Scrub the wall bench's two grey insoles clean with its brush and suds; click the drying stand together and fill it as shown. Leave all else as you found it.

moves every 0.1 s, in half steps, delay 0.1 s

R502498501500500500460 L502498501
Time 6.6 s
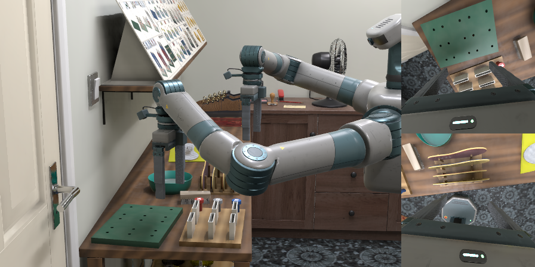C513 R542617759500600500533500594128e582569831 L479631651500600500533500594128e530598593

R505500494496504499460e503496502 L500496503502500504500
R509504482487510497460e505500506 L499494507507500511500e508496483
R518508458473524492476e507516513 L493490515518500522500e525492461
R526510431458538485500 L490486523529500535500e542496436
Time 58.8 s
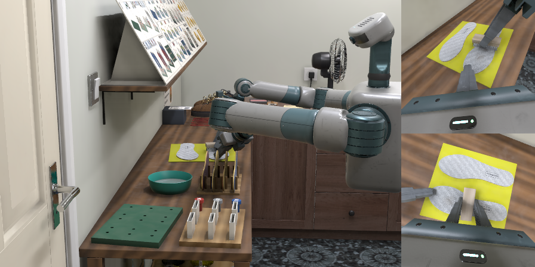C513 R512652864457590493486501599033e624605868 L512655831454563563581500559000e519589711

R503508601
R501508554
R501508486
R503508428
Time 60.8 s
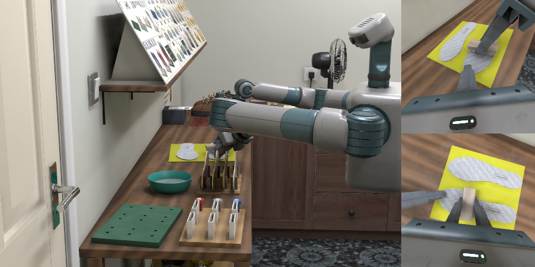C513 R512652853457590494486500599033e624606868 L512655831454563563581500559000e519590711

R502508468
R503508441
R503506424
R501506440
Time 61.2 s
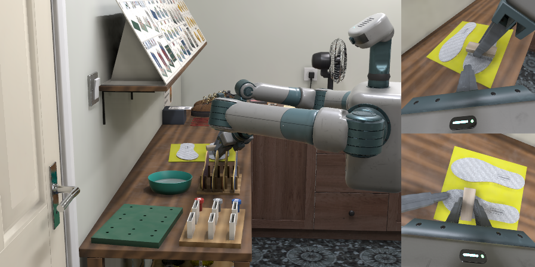C513 R512652848457590495487499599033e624606868 L512655832454563563581500559000e519589711

R501506473
R501506528
R501508574
R500508614
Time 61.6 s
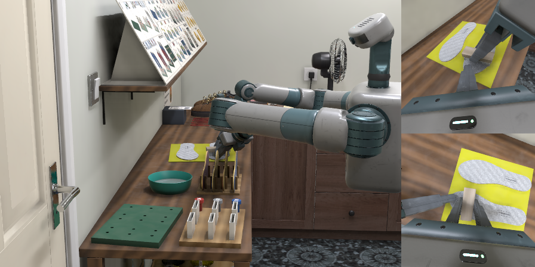C513 R512652845457590494486500599033e622607868 L512655832454563563581500559000e519590711

R501508632e508490503
R501508638e503488502
R501508638
R501508622
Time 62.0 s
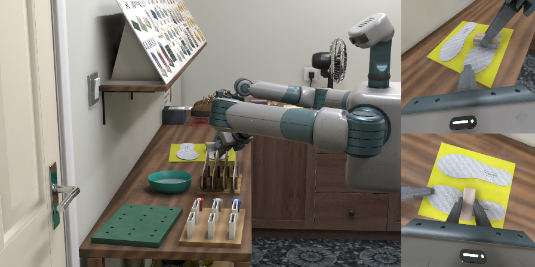C513 R512652866457590493485501599033e624605868 L512655831454563563581500559000e519590711

R502508595
R503508535
R504508472
R502508416
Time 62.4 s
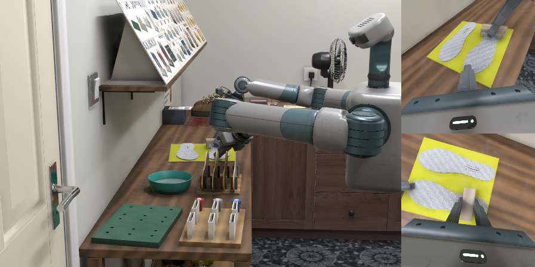C513 R512652879457590494486500599033e623605868 L512655832454563563581500559000e519589711

R502508380
R502508364
R501508362
R502508367e481504495
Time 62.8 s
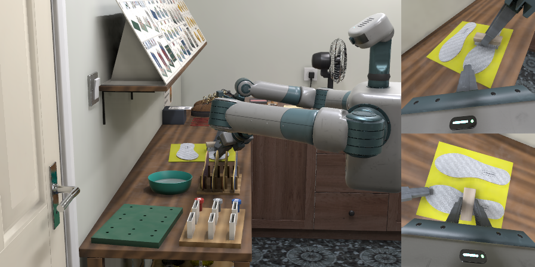C513 R512652861457590496487499599033e625606868 L513655832454563563581500559000e519589711

R502508380
R501508414
R500508457
R500506513
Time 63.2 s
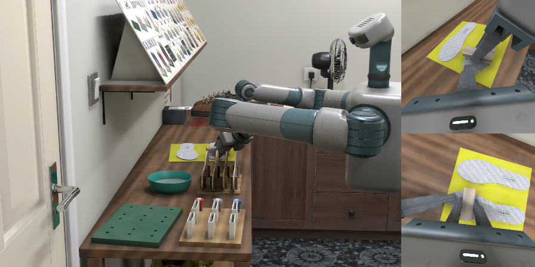C513 R512652843457590495487499599033e623606868 L512655832454563563581500559000e519589711

R501508551
R501508567
R501508551
R501508496
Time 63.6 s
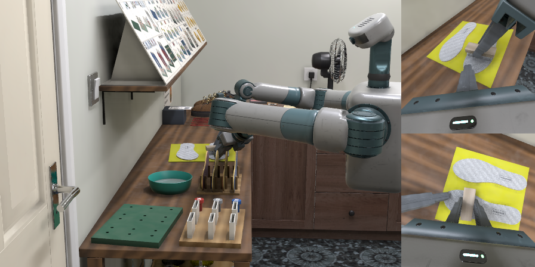C513 R512652850457590493486501599033e623606868 L512655831454563563581500559000e519590711

R502508446
R503508431
R502508448
R501506496
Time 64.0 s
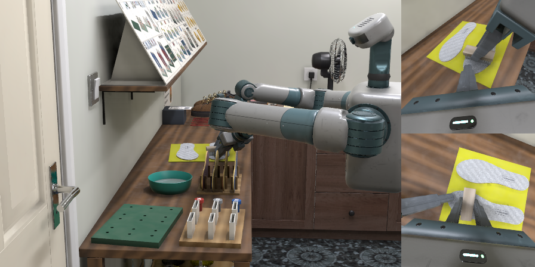C513 R513652844457590495487499599033e623606868 L512655832454563563581500559000e519589711

R500506538
R500508581
R500508617
R501508632e508488503
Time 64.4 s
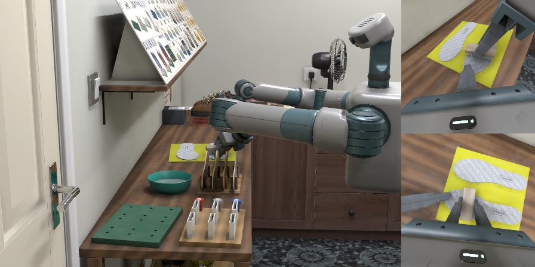C513 R512652850457590493486500599033e623606868 L512655831454563563581500559000e519590711

R501508638
R501508638
R503508626
R503508594
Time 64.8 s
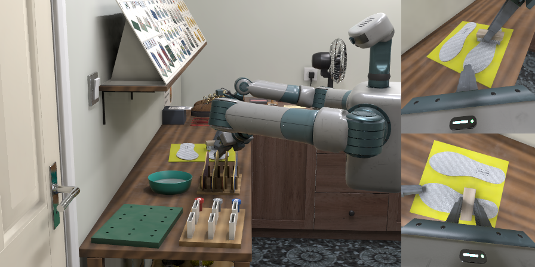C513 R512652873457590493485501599033e624605868 L512655831454563563581500559000e519589711

R503508555
hold
hold
hold
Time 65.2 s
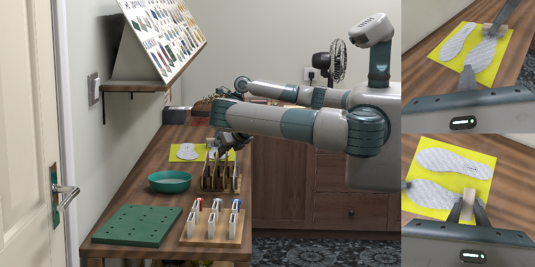C513 R512652882457590493486500599033e623604868 L512655831454563563581500559000e519589711

R502500504 L500516497
R502492501 L502508497497500498500
R496474495498500499500 L505492496
R491452483 L511474496498500499500
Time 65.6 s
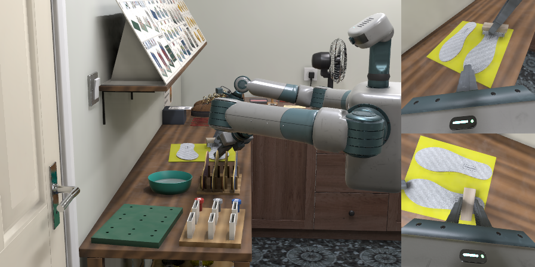C513 R512652882458590494486500599033e623604868 L512654832454563563581500559000e519589711

R477432464 L528456494500500500500
R468424450 L545444492e508462509
R457428441 L563448491
R454436442 L570460491
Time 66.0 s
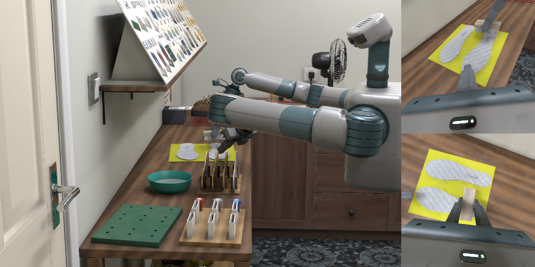C513 R508642877458590493486501599033e619601867 L517648831454563563581500559000e519585711

R461450452 L562470495
R473464463 L545482494
R486478479 L525488497
hold
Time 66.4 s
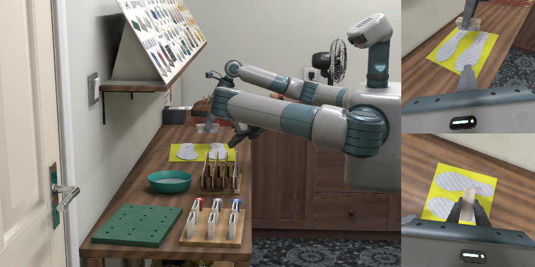C513 R502634869458590493486501599033e612598865 L527643830454563563581500559000e521581713

hold
L502498497
hold
hold
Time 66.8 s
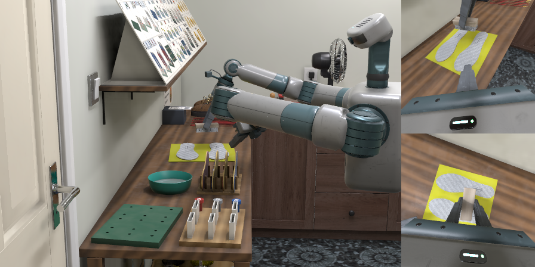C513 R501633868458590493486501599033e611598865 L527643830454563563581500559000e521581714

hold
hold
R501500498
hold
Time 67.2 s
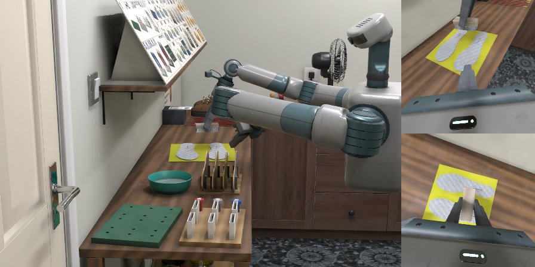C513 R501633868458590493486501599033e611598865 L527643830454563563581500559000e521581714

hold
R502498497
hold
hold
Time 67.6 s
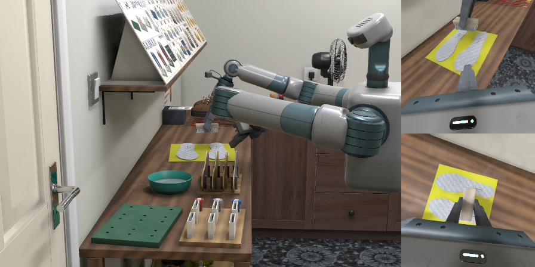C513 R501634869458590493486501599033e611598865 L527643830454563563581500559000e521581714

hold
R504492485500502500500 L495492484
R506488467500504500500 L488484463500498497500e484484475
R509480436497508500500 L474468429496496495500e467466444
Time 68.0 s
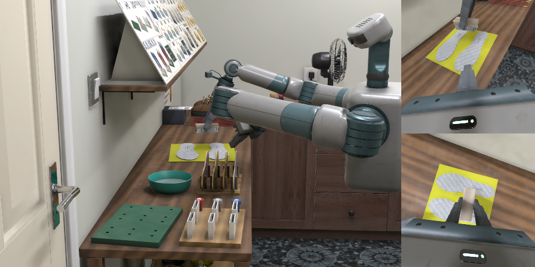C513 R501633868458590493486501599033e611598865 L527643829454563563581500559000e521581713

R514472407496510499500e504492501 L462458396493492489500e456456417
R518464380493514499500e500488500 L449452367490490487500e446450390
R521458362491516498500 L440450349488490486500e448448375
R523456350488518499500 L436452341488488486500e450450362
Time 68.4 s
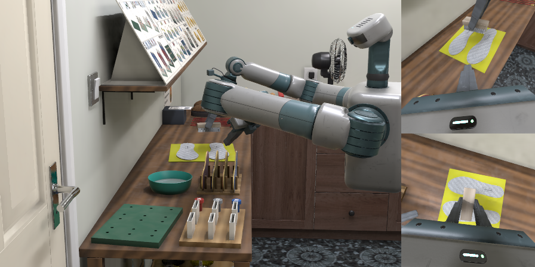C513 R504629852457590494493503600033e612597866 L520636812456568558578498562000e514574701

R524456346488518499500 L435456340487488485500e458454358
R524456346490518497500 L433460339487488485500e468460356
R524456349490518497500 L435464340485488486500e475466353
R521458359490516497500 L433470339485488486500e484472355
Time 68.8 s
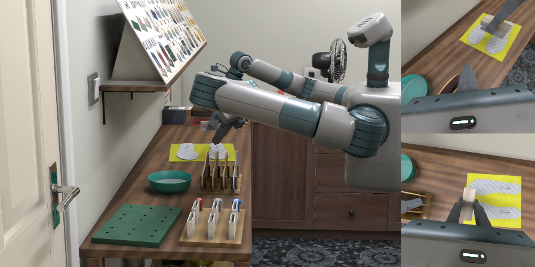C513 R508622827457590494505509600033e609594864 L509629785458575551574496567000e507566677

R519464375491514498500 L433478339485486486500e491478356
R515472405493510499500 L430484336485486486500e498486356
R512480433496508499500 L430490333485486486500e505494354
R505488464 L429496331484486488500e511500359
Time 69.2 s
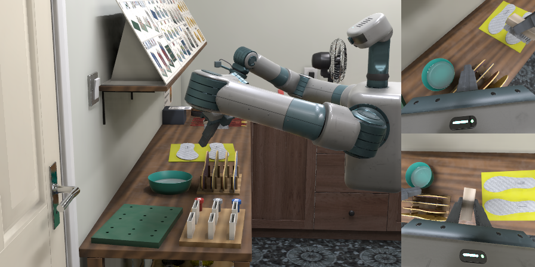C513 R511617808457590494513513598033e600591861 L498625758461582541568496573000e505561652

R504492482 L431502332484486488500e518504367
L435508340483486489500
R501498498 L441510355486488489500
L455512386489490491500
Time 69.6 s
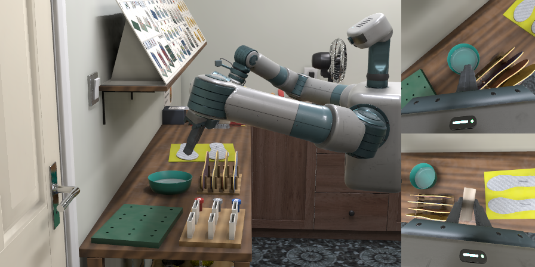C513 R511616805458590493514514598033e598590860 L486626731464588531562498578000e507561627

R501498498 L469510420492492494500
L483506456494496498500
hold
hold
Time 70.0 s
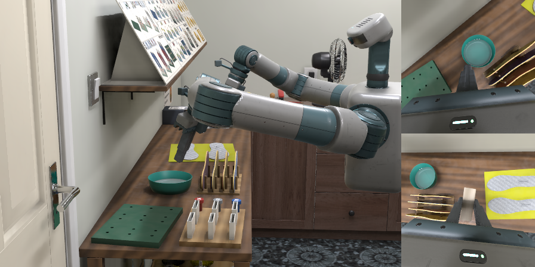C513 R511616804458590493514514598033e598590860 L481627718466590526559499581000e510564616

hold
hold
hold
hold
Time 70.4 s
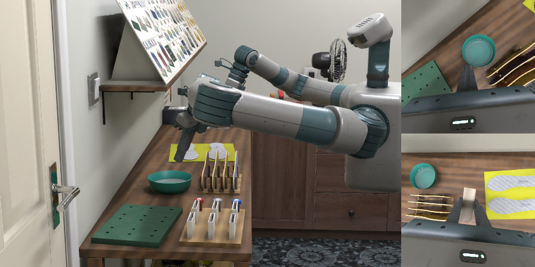C513 R511616804458590493514514598033e598590860 L480628718466590526559500581000e510564615

L502498501
hold
hold
hold
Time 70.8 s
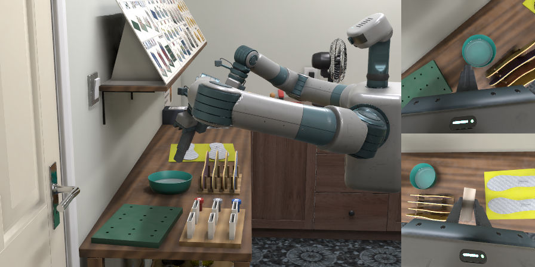C513 R511616804458590493514514598033e598590860 L480627718466590525559500581000e510564616

B500500501
B498501508
B496504520
B492507535
L502498494 B489509549
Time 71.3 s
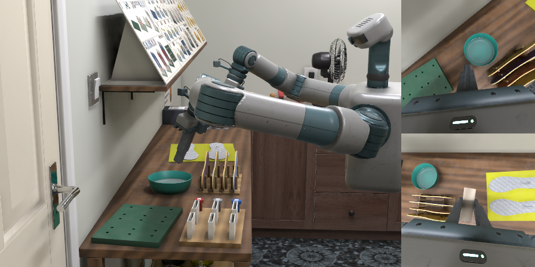C513 R509616801458590492512514598033e594590858 L481628714465590524557500582000e513564612

B486511561
B485513570
B484514575
B483513577
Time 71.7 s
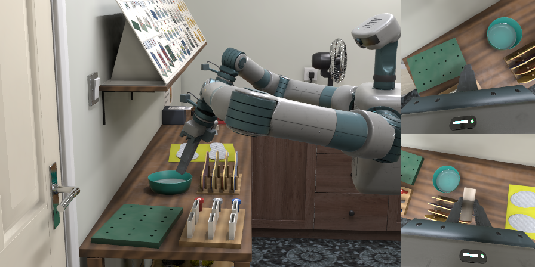C513 R498616771460590485495514599033e573590842 L485628680461590518542500591000e533564586

B483513575
B485512570
B487511562
B489509551
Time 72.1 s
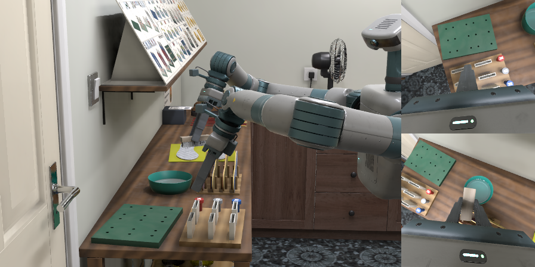C513 R492616731464590477475514596033e550590816 L498627640458590510522499597000e565564558

B492507538
B495504523
hold
hold
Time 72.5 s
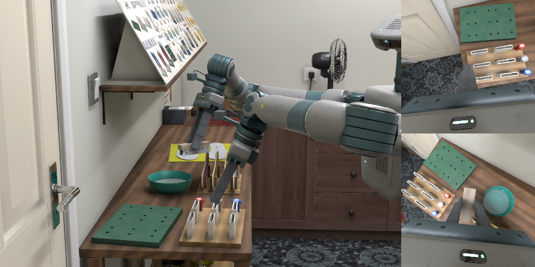C513 R492616709466590474464513592033e540590801 L508628619457590505511499599000e585564546

hold
hold
hold
R502512494502504501500
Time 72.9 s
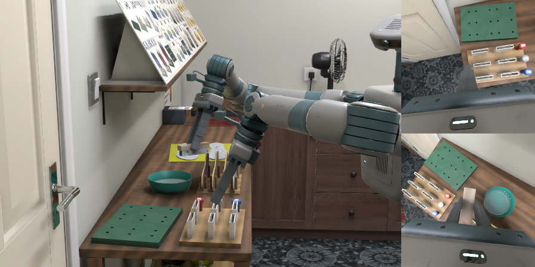C513 R492616710467590473463514592033e540590801 L508628619457590505511500599000e585564546

R500534490504512501500
R498572480509524502500
R498602470513534503500
R497626465516538505500
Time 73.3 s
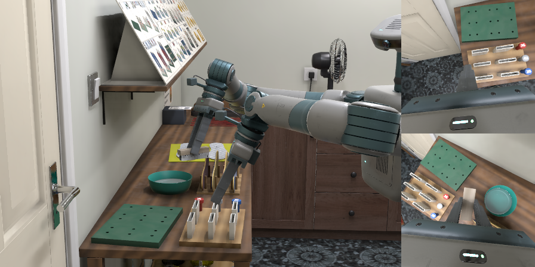C513 R491621708465591477469512594033e538592799 L509628619457590505511500599000e585564545

R497634465516540505500
R499620472513534505500
R500600480509524505500
R503570490505514504500e492534474
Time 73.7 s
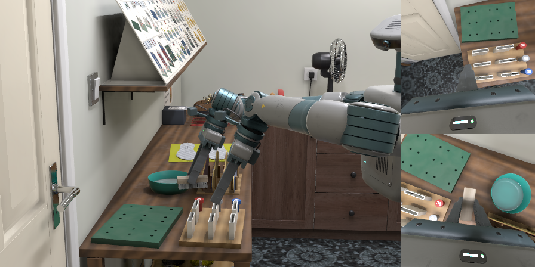C513 R490643702460591494491502600033e533601787 L508628619457590505511500599000e585564546

R502548497
R503526500
R503514500
hold
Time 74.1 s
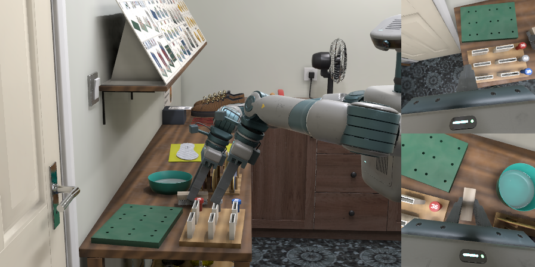C513 R490653701458591499497500600033e532606785 L508628619457590505511500599000e585564546

hold
hold
R502498501500500500531 L510504510500500500540
L518512522500500500540
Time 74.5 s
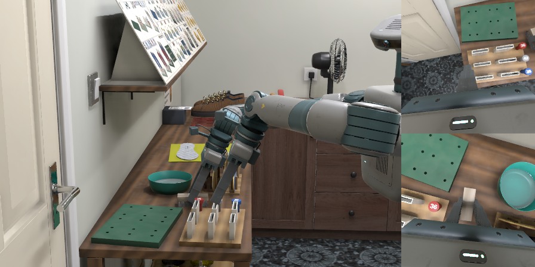C513 R491654701458591499497500600033e532607785 L508628619457590505511500599000e585564546

R502490501 L532526540500500500540
R500478503 L542536553500500500540
R500456510 L547542560498500499540
R497436523 L544542554498500499517
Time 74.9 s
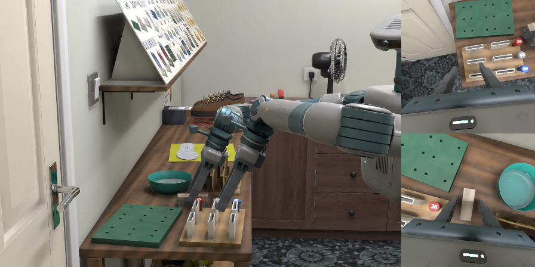C513 R490652701458591499497500600064e532606785 L514632626457590505511500599080e583565547

R496416550 L533532539
R494406579 L518522522
R494404602
R494410609e544450583 L505504504
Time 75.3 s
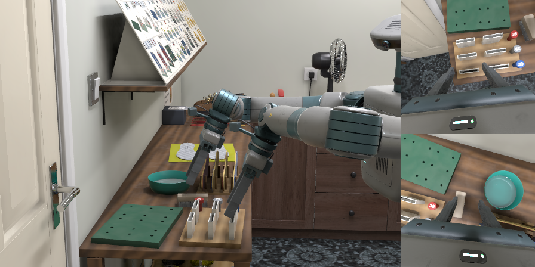C513 R489639710458591498497500600064e534600790 L518638632458591504511500599087e578567551

R494430592
R497450566 L503498500
R499472534
hold
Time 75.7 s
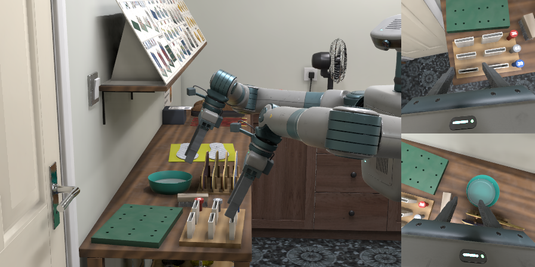C513 R488628725458591498497501600064e541593802 L519638632458591504511500599087e578567551

R502496504
hold
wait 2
L503506500
L503516500
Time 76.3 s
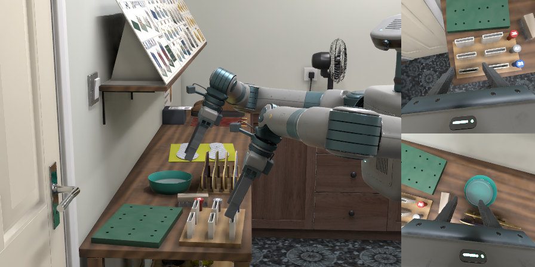C513 R488627726458591499497500600064e542592804 L519638632458591504511500599087e578567551

L503532500
L501546498502498501500e493526499
L501552498
L503552500
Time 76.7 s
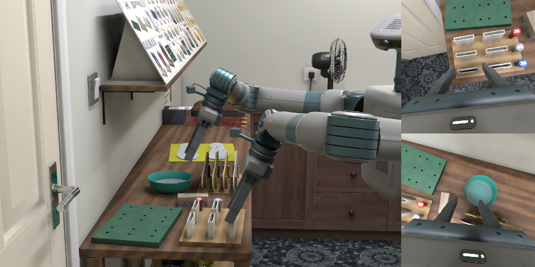C513 R488627726458591499497500600064e542592804 L519643632458591504510500599087e577570551

L503540500500500500500
L503526500
hold
hold
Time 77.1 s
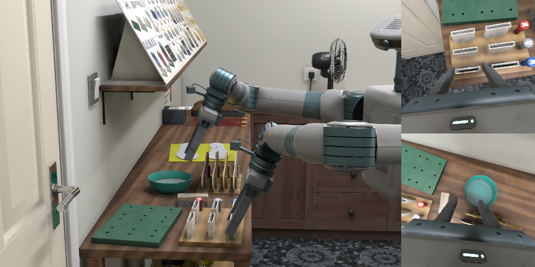C513 R488627726458591499497500600064e542592804 L519650632458591504510500600087e576574551

hold
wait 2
L500500500500500500460
L500500500500500500460
L503500500500500500460
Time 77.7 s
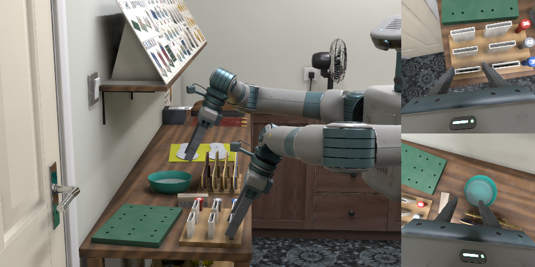C513 R488627726458591499497500600064e542592804 L519651632458591504510500600078e576574551

L503498500500500500490
L503496500500500500490
L501494498500500500490
L500486500
L503476500
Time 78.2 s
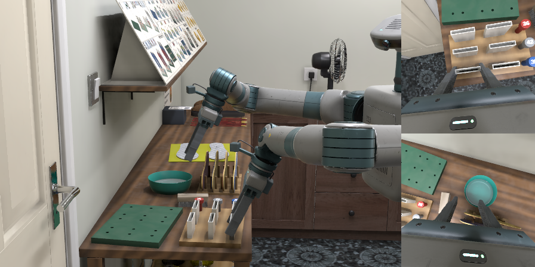C513 R488627726458591499497500600064e542592804 L519651632458591504510500600068e576574551

L500460500
L494444501500500497500
L476430502501502496500
L452420506499502494500e492454524
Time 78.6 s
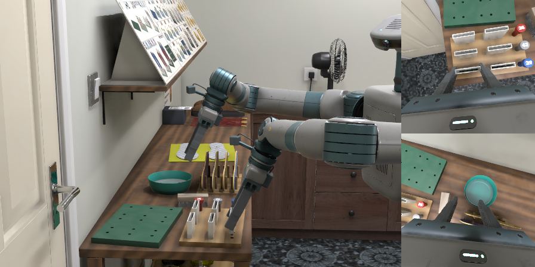C513 R488627726458591499497500600064e542592804 L518645632458591504510500599068e577571551

L423426508e479460537
L393438513500504497500e464470553
L369462515500504500500
L352482517500506503500
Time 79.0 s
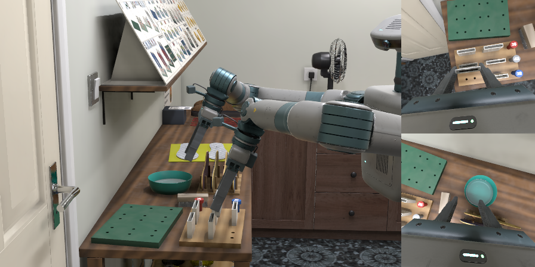C513 R488627726458591499497500600064e542592804 L507633633461592505511500599068e574564556

L345502516
L344514515499504504500e435532586
L344520515499504504500
L342522517501504506500
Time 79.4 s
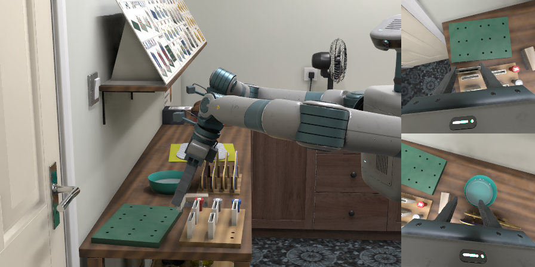C513 R488627726458591499497500600064e542592804 L481632636462592506514499599068e564567569

L349524514501504506500
L362528514
L376528512499504507500
L393532510
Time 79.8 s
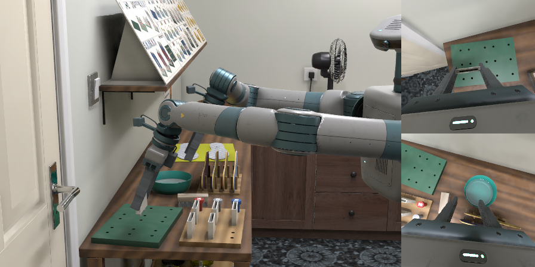C513 R488627726458591499497500600064e542592804 L455636639462592508517499599068e553575587

L408536507
L434540504498500506500
L460536502
L483528499
